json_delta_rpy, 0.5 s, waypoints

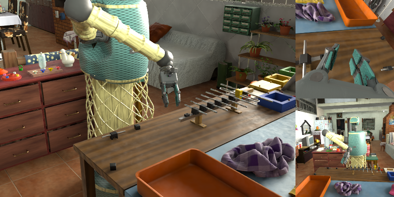R 713 -78 145, 69 -25 -68, -37 -93 -3, 42. Base. Camera 1850 -866 706, -80 47 -37, 50 87 0

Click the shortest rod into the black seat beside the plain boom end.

{"arm": {"position": {"x": -28.4, "y": -131.5, "z": -13.7}, "rotation": {"roll": 1.0, "pitch": 2.3, "yaw": -33.2}}}
